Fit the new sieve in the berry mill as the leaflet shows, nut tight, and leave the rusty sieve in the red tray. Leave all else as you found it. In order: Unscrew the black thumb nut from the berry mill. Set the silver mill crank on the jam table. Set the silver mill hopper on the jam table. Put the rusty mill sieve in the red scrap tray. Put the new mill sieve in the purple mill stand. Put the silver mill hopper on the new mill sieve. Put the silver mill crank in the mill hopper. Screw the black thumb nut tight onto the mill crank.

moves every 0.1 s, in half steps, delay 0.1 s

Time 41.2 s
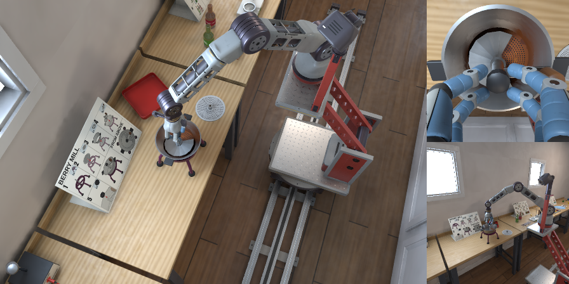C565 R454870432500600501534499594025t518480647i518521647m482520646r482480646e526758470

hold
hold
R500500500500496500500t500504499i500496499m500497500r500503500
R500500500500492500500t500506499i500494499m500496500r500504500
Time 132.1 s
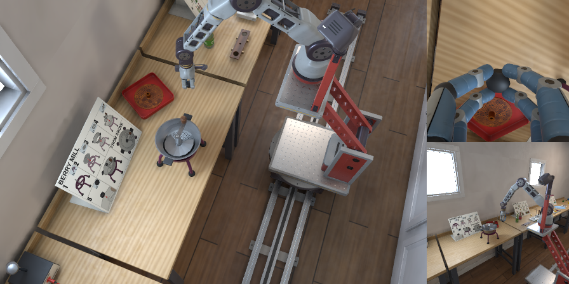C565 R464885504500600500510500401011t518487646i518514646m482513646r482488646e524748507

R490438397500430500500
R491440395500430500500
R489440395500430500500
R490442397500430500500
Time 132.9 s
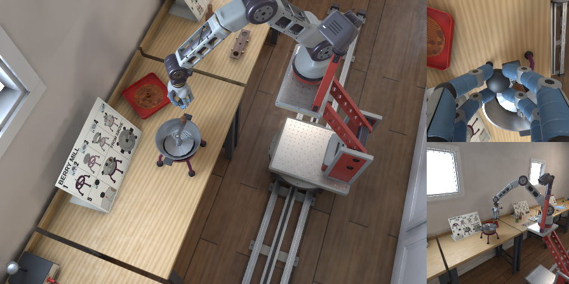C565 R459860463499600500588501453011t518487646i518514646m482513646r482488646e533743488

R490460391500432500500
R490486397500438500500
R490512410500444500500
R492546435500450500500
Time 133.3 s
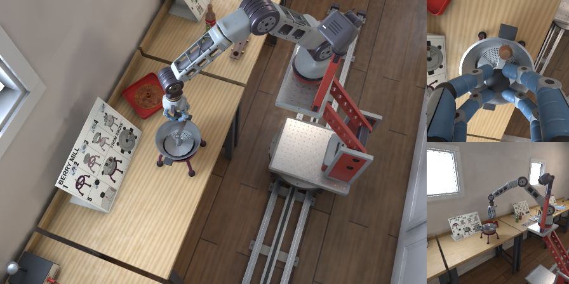C565 R456852442500600500600500497011t518487646i518514646m482513646r482488646e533746478

R495564460500458500500
R498562483500472500500
R499542494498486500500
R500520500
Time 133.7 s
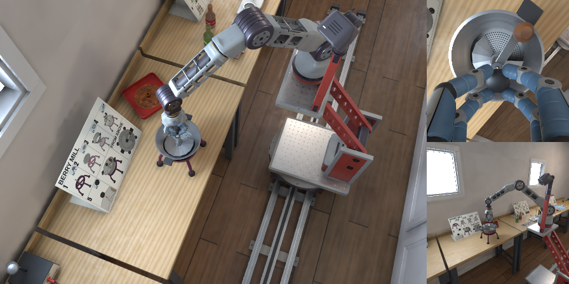C565 R455863433500600501597500526011t518487646i518514646m482513646r482488646e528755472

hold
R500502500500500502500
hold
hold
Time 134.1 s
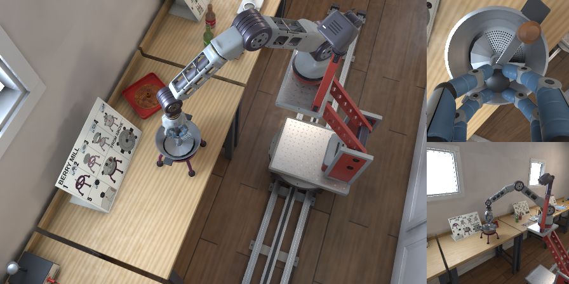C565 R455866433500600500596500528011t518487646i518514646m482513646r482488646e528756472

hold
R500502500
R498506500
R498510500
R498512500
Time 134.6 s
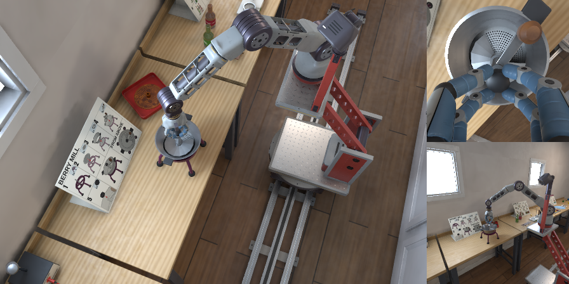C565 R455866433500600500596501528011t518487646i518514646m482513646r482488646e527756471

R500512500
R500512500
R500512500
R500512500
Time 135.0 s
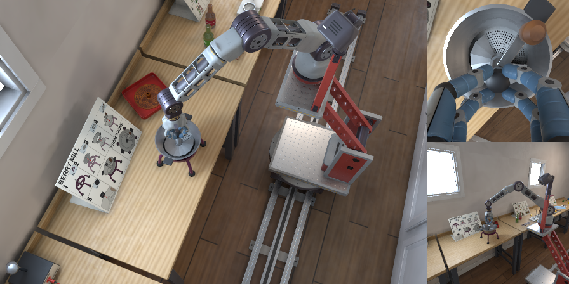C565 R454869433500600500596501528011t518487646i518514646m482513646r482488646e527757471

R500510500
Ri501490496m501489495r501512495
R500500500
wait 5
R500500502500516500500
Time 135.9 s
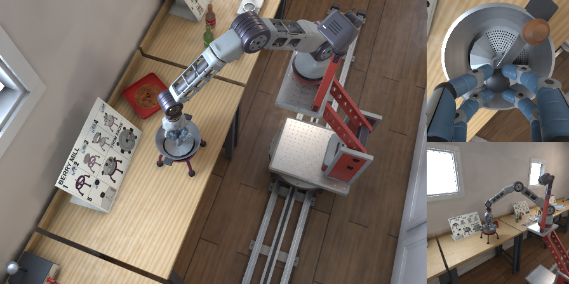C565 R454870432499600500596501528010t518487646i518513645m482513646r482488646e526758471

R500502502500548500500i501491497m501490496r501511495
R500504502500576498500
R500504500498590498500
R500504500498592500500i501490497m501489496r501511496
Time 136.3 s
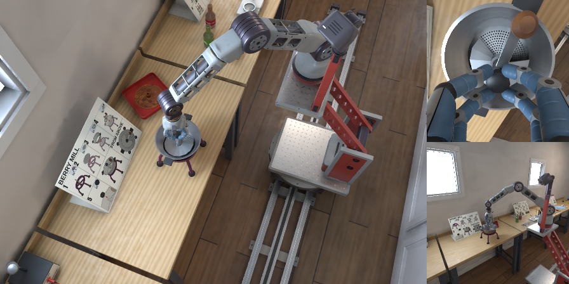C565 R454870432500600500600500501010t518487646i518513646m482513646r482488646e526758471

R502504500500592500500i501490497m501489496r501511496
R502504500500590500500i501490496m501489496r501511496
R500504500500590500500i501490496m501489496r501511495
R500504500498590500500i501491496m501489496r501511495
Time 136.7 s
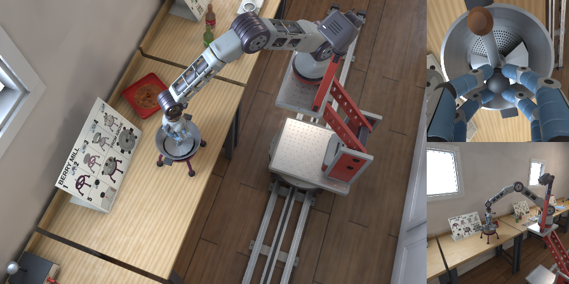C565 R454870432500600500581500442010t518487646i518513646m482513646r482488646e526758471

R500504500498592498500i501491496m501489496r501511495
R500504500498592500500i501491497m501489496r501511496
R500504500500592500500i501490497m501489496r501511496
R502502500500590500500i501490497m501489496r501511496
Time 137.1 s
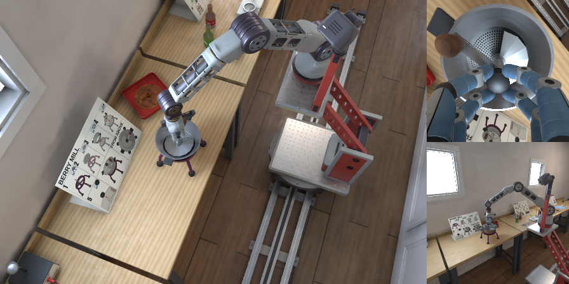C565 R454870432500600500532500405010t518487646i518513646m482513646r482488646e526758471

R500504500498590500500i501490496m501489496r501511496
R500504500498592500500i501490496m501489496r501511496
R500504500498592500500i501490496m501489496r501511496
R500502500500592500500i501490496m501489495r501511495
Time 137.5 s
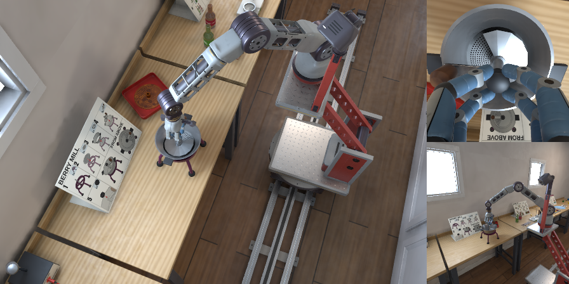C565 R454870432500600500470500405010t518487646i518513646m482513646r482488646e526758471

R500502500500590500500i501490497m501489496r501511496
R500502500498590500500i501490497m501489496r501511496
R500504500498590500500i502490497m502489496r501511496
R500504500498592500500i502490496m502489496r502511496
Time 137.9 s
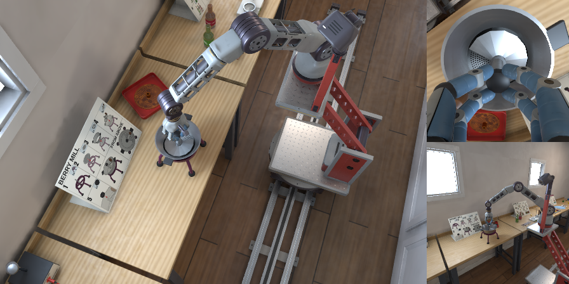C565 R454870432500600500420500440010t518487646i518513646m482513646r482488646e526758471

R500502500500590498500i502490496m502489496r502511496
R500502500500590500500i502490496m502489496r502511496
R500504500500590500500i502490496m502489496r502511496
R500502500498592500500i502490496m502489496r502511496
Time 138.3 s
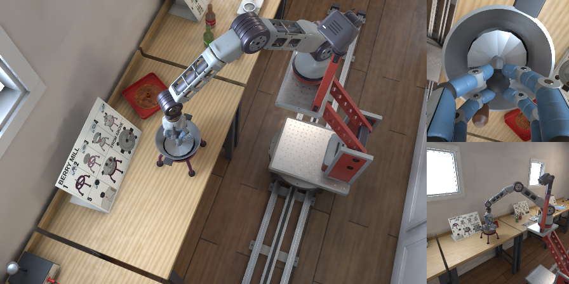C565 R454870432500600500400500498010t518487646i518513646m482513646r482488646e526758471

R500504500498592500500i502490496m502489496r502511496
R500504500498590500500i502490496m502489496r502511496
R500502500500590500500i502490496m502489496r502511495
R500502502500590500500i502490496m502489496r502511496
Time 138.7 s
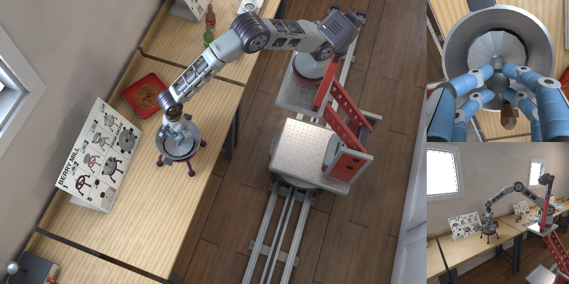C565 R454870432500600500418500557010t518487646i518513646m482513646r482488646e526758471

R500502500500590500500i502490496m502489496r502511495
R500504502498590500500i502490496m502489496r502511496
R500504500498592500500t499508497i502490496m502489496r502511496
R500502502500592500500i502491496m502489496r502511496
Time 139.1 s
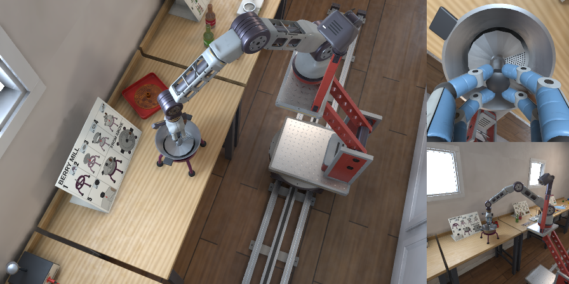C565 R454870432500600500467500594010t518487646i518513646m482513646r482488646e526758471

R500502500500590500500i502491496m502490496r502511495
R500502500500590500500i502491496m502490496r502511495
R500504500498590500500i502491496m502490496r502511495
R500504502498590500500i502491497m502490496r502511496
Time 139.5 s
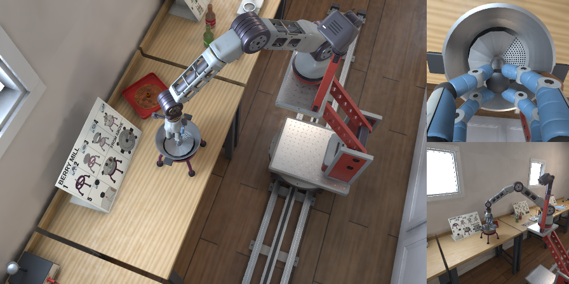C565 R454870432500600500529500596010t518487646i518513646m482513646r482488646e526758471

R500502502500588500500i502491497m502489496r502511496
R500502502500560500500i502491497m502489496r502511496
R500502500500526500500i502491497m502490496r502511496
Ri502491496m502489496r502511495
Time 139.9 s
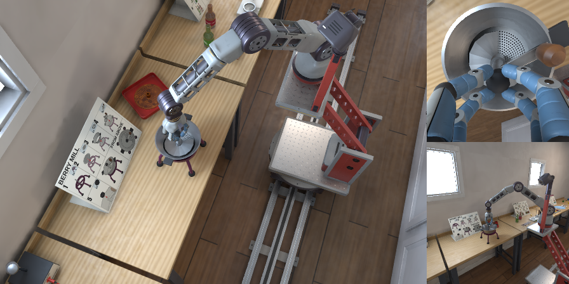C565 R454870432499600500575500566010t518487646i518513646m482513646r482488646e526758471

Ri502491496m502490496r502511495
Ri502491496m502489496r502511495
R500502502500498500500t500504498i501495498m501494498r501506498
R500502502500494500500t500501500i500499500m500499500r500501500
R500502502500490500500t500499500i500501500m500501500r500499500
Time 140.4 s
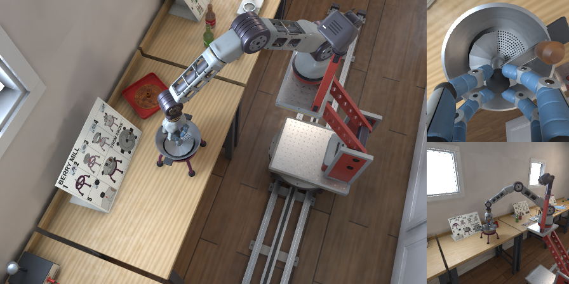C565 R454870432499600500576501565011t518487646i518513645m482513646r482487646e526758471

R500502502500490500500
R500504502500488500500t500499500i500501500m500501500r500500499
R500502500500484500500t500499500i500501500m500502500r500499500
R500502500500472500500t500495500i500505500m500505500r500496500
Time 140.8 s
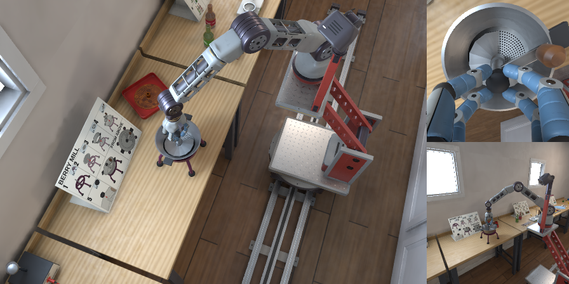C565 R454870432499600500571501570014t518485646i518515646m482514646r482485646e526758471

R500502502502456500500t500495500m500506500r500496500
R500502502502436500500t499495500m500506500r500496500
R500500500500412500500t500499500i500501500m500502500r500499500
R500498498500396500500i500499500
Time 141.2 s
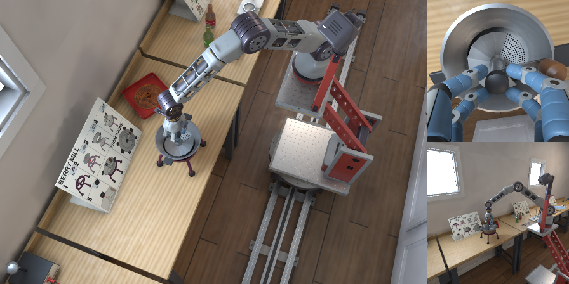C565 R454871433500600500543500590024t518480646i518519646m482520646r482481646e526758471

R500498500502390500500i500500501r500499500
R500500500502388500500m500500501
R500500500500388500500t500499501i500501501
R500500500500388500500i500501500
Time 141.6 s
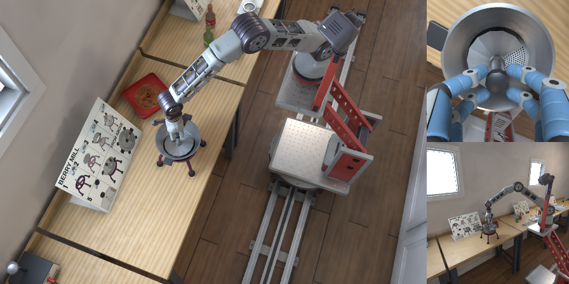C565 R454871433500600500469500595023t518480646i518520647m482520646r482480646e526758471

R500500500500388500500t500499500r500499501
R500500500502388500500
R500500500502388500500
R500498500500388500500
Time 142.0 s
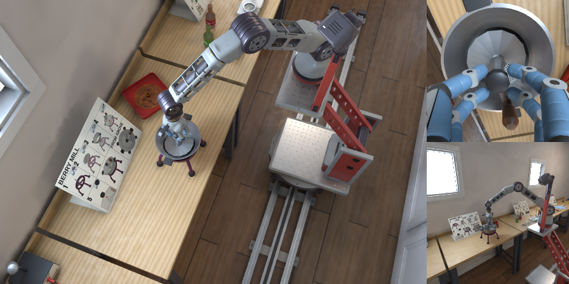C565 R454871433500600500412500547025t518479646i518520647m482520647r482479647e526758471

R500500500500388500500
R500500500500388500500
R500500500502388500500
R498500500502388500500
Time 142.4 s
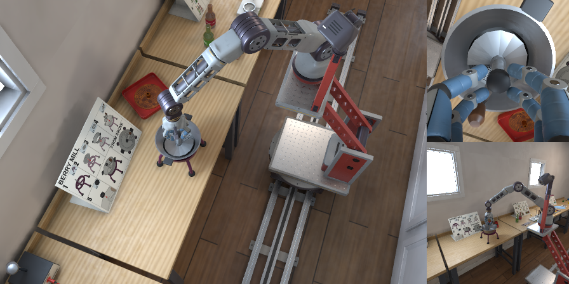C565 R455870433500600500404500471025t518479646i518520647m482520647r482479647e526758471

R500500500500388500500
R500500500500388500500
R500500500500388500500
R500500500502388500500
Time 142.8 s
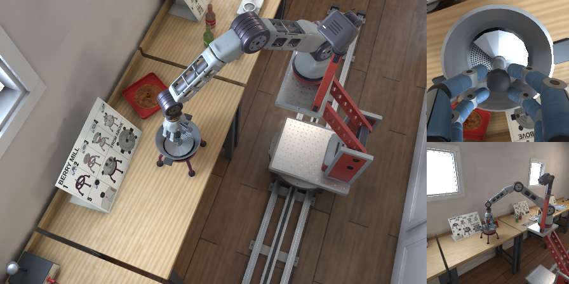C565 R454870433500600500451500413025t518479646i518520647m482520647r482479647e526758471

R500500500502388500500
R500500500500388500500
R500500500500388500500
R500500500500388500500
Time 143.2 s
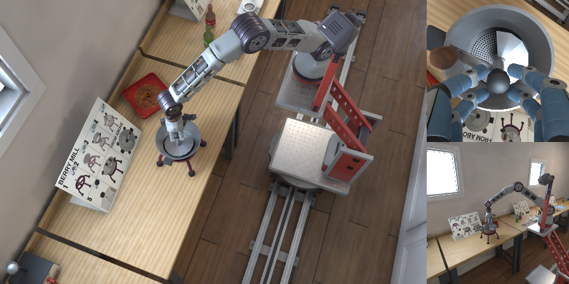C565 R454870433500600500526500404025t518479646i518520647m482520647r482479647e526758471

R500500500502388502500
R500500500502388502500
R500500500502388500500
R500498500500408500500
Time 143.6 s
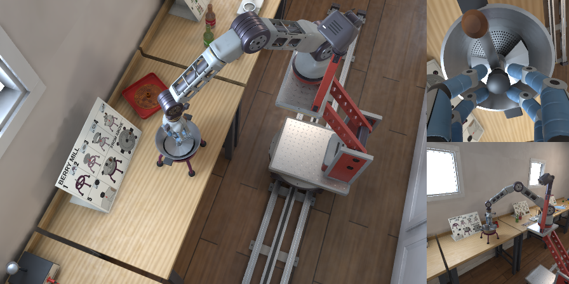C565 R454870433499600500586501449025t518479646i518520647m482520647r482479647e526758471

R500500500500448500500
R500500500500482500500
hold
R500500500
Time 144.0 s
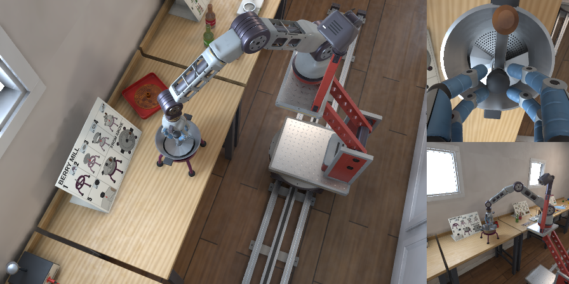C565 R454870433500600500598500480025t518479646i518520647m482520647r482479647e526758471

Rt500501500i500499500m500498500r500502500
R500500500500504500500t500504500i500495500m500495500r500506500
R500500500500508500500m500495500
R500500500500510500500t500504500i500495500m500495500r500506500
R500500500500510500500t500504500i500495500m500494500r500506500
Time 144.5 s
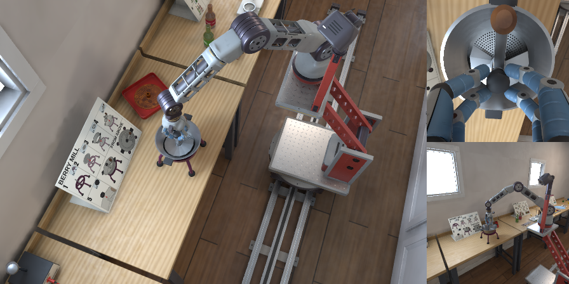C565 R454870433500600500597500477018t518483646i518516647m482516647r482484647e526758471

R500500500500514500500t500504500i500495500m500500499r500501499
R500500500500520500500t500504500i500499500m500500499
R500500500500534500500t500501500i500498499m500496499r500504499
R500500500500550500500t500504498i500493497m500489497r500510497
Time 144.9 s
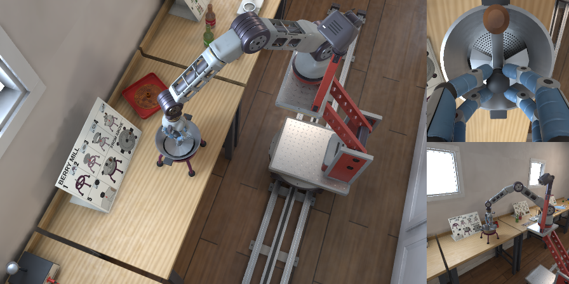C565 R454870433500600500594500466012t518486647i518514647m482516647r482485647e526758471

R500500500498576500500t500506497i500489496m500486496r500513496
R500500500498598500500m500488496r500511496
R500500502498610500500r500511496
R500500500500612500500t500506498i500489496m500487495r500512495
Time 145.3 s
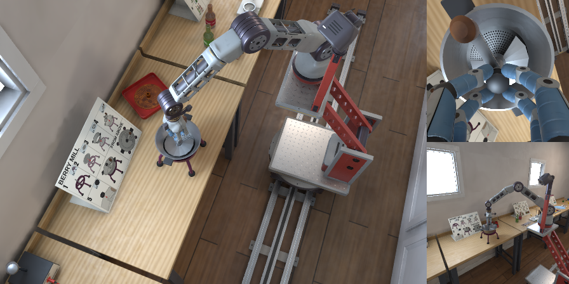C565 R454870432500600500562500421010t519487646i518513646m482514647r482487647e526758471

R500500502500612498500t500507497i500488495m500486494r500514494
R500500500498612498500i500487495m500485494r500515494
R500500502498612500500
R500500502500612500500r500514494
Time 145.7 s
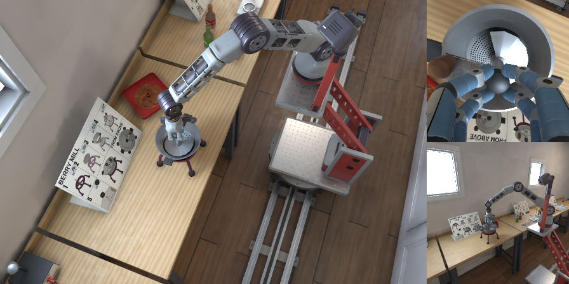C565 R454870432500600500490500401009t519488646i518512646m482513647r482487646e526758471

R500500500500612500500
R500500500498612500500
R500500502498612500500
R500500502498612500500
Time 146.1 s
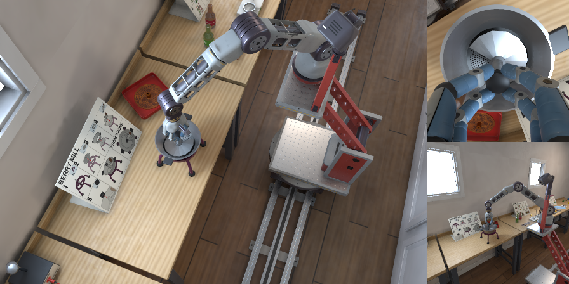C565 R454871432500600500423500436009t519488646i518512646m482513647r482487646e526758471

R500500502500612500500
R500500502500612500500
R500500502498614498500
R500500502498614500500
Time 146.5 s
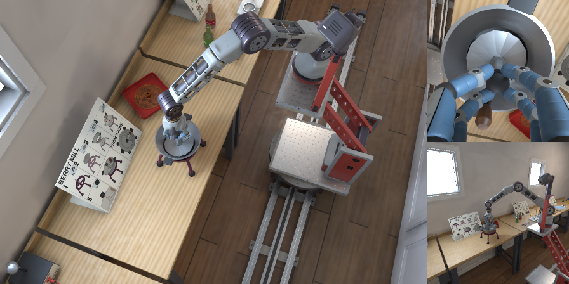C565 R454871432500600500400500508009t519488646i518512646m482513647r482487646e526758470

R500500502498612500500
R502500500500612500500
R500500500498612500500
R500500500498612500500
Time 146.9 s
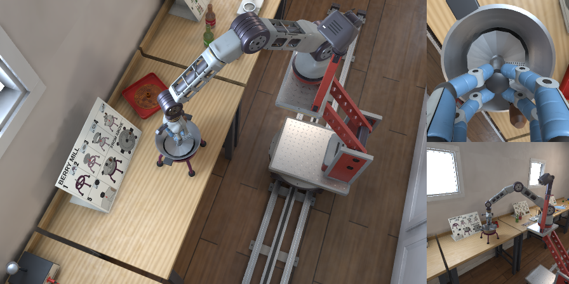C565 R454871432500600500435500576009t519487646i518512646m482512646r482487646e526758471

R500500502498612500500
R500500500500612500500
R500500500500612500500
R500500500500612500500
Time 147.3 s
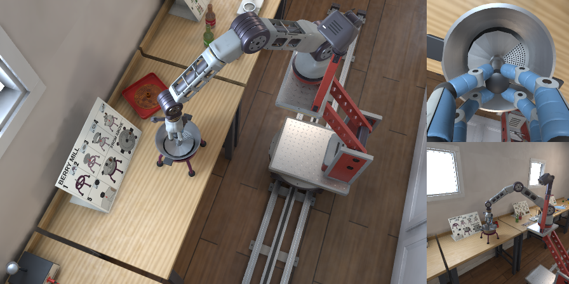C565 R454871433500600500506500600008t519487646i518512646m482512646r482487646e526758471

R500500500498612500500
R500500500498608500500
R500500500500574500500
R500500500500534500500
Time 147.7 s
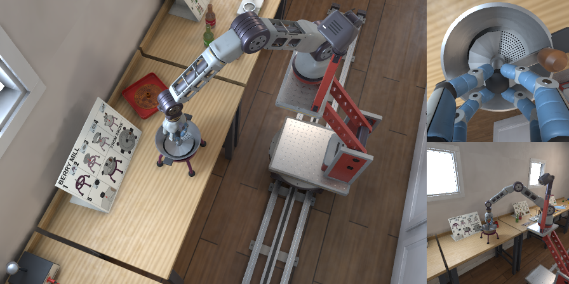C565 R454871433500600500572500569008t519487646i518512646m482512646r482487646e526758471

hold
hold
R500500500500496500500t499505498i501490496m501490496r501512496
R500500500500492500500t500502500i500496499m500496499r500504499
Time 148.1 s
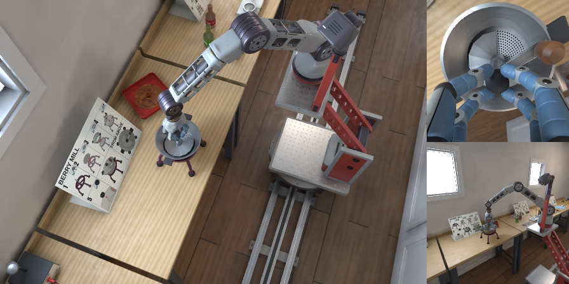C565 R454871433500600500577500564008t519487646i518512646m482512646r482487646e526758471

R500500500500490500500t500499500i500501500m500501500r500499500
R500500500502488500500
R500500500502486500500t500499499
R500500500500480500500i500501500m500501500r500500499
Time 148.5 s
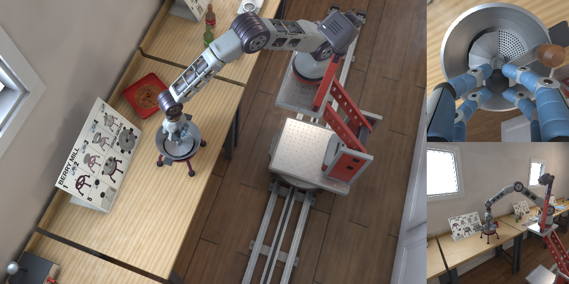C565 R454871433500600500572500570012t519486646i518514647m482514647r482485647e526758471

R500500500500464500500t500497500i500502500m500503500r500498500
R500500500500446500500t499493501i500507500m500508500r500494500
R500500500500422500500t499492501i500507500m500508500r500494500
R500500502500402500500t499496501m500505500r500496500
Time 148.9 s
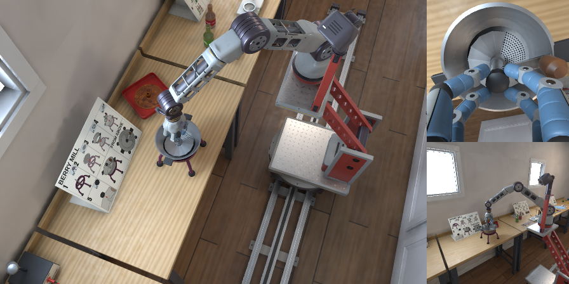C565 R454871432500600500549500587021t519481646i518518647m482518647r482481647e526758471

R500500500502390500500t500500501i500502500m500501500r500499500
R500500500502388500500t500501500
R500500500500388500500i500499500
R500500500500388500500
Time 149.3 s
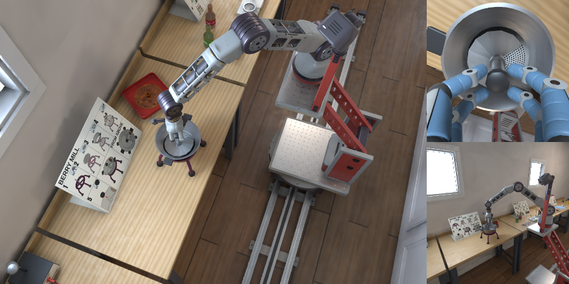C565 R454870433500600500477500597026t518479647i518521647m482521647r482479647e526758471

R500500500500388502500
R500500500502388502500
R500500500502388500500
R500500500502388500500
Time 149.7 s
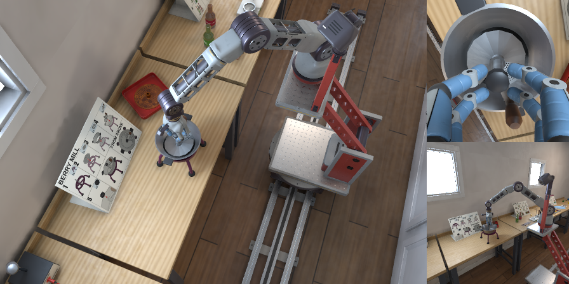C565 R454871433499600500416499554025t518479647i518520647m482521647r482479647e526758471

R500500500500388500500
R500500500500388500500
R500500500502388500500
R500500500502388500500
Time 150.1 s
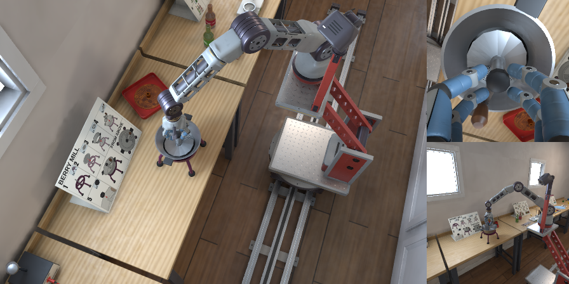C565 R454871433500600500402500479025t518479647i518520647m482521647r482479647e526758471

R500498500502388500500
R498498500500388500500
R500500500500388500500
R500500500502388500500
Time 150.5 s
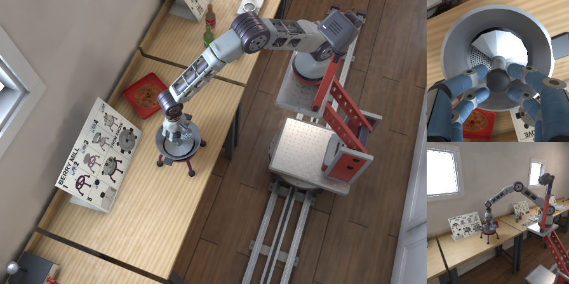C565 R454870433500600500445500417025t518479647i518520647m482521647r482479647e526758471

R500500500502388500500
R500500500502388500500
R500500500500388500500
R500500500500388500500
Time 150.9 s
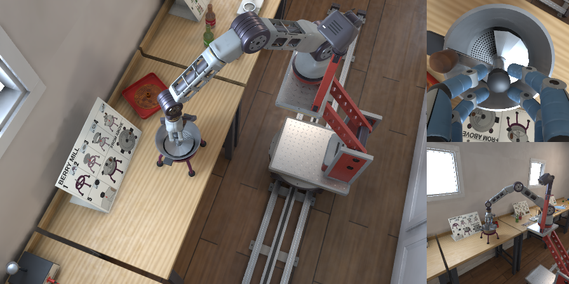C565 R454870433500600500518500402025t518479647i518520647m482521647r482479647e526758471

R500500500502388500500
R500500500502388500500
R500500498502388500500
R500500500500394500500
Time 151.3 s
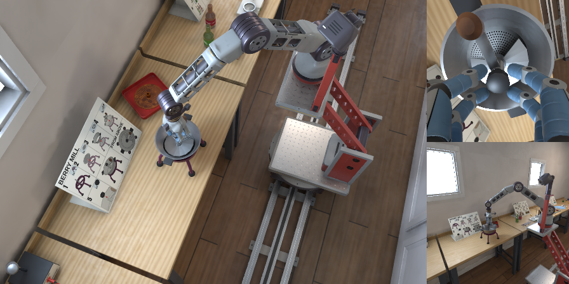C565 R454870433500600500582500443025t518479647i518520647m482521647r482479647e526758471

R500500500500430500500
hold
hold
hold
